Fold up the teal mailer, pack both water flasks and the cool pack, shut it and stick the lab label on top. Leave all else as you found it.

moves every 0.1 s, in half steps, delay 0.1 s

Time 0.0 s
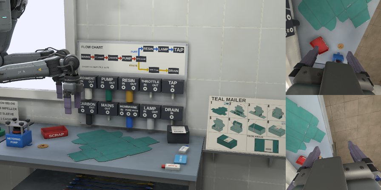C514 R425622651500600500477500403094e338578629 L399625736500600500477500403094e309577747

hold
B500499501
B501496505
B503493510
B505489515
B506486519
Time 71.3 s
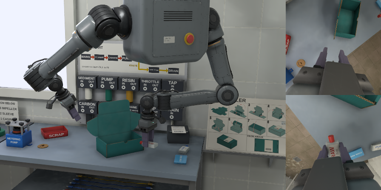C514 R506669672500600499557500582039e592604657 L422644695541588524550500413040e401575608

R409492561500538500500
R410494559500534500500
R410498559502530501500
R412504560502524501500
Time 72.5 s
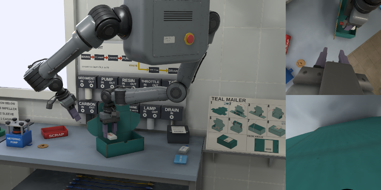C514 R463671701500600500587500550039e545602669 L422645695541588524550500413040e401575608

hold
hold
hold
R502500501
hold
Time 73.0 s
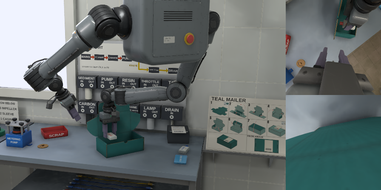C514 R463671702500600500587500550039e546602669 L422644695541588524550500413040e401575608

hold
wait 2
Re506500509
hold
R501498503e505500510
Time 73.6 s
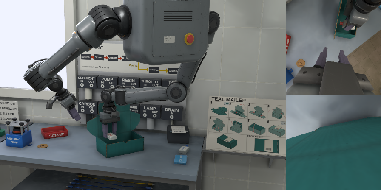C514 R463671702500600500587499550039e546602670 L422644695541588524550500413040e401575608

Re503500514
hold
R500502500e499498513
R499524497e495496518
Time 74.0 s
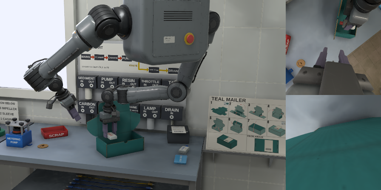C514 R463671702500600500587500550039e547602673 L422644696541588524550500413040e401575608

R501552503
R500570500
R500570500
R500558500
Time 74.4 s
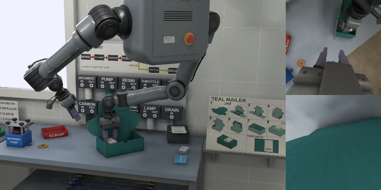C514 R463682702501600500587499550039e544600677 L422645695541588524550500413040e401575608

R500544500e485490516
R500526500
R501510503
hold
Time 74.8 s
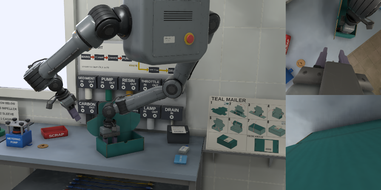C514 R463691702500600500587500550039e541598679 L422644696541588524550500413040e401575608

hold
R500500500500500500510
R500500500500500500506
hold
hold
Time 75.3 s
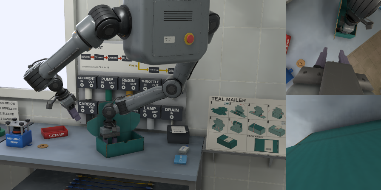C514 R463691702500600500587500550043e541598679 L422644695541588524550500413040e401575608

R500498500
R501472498
R501436498
R501414498
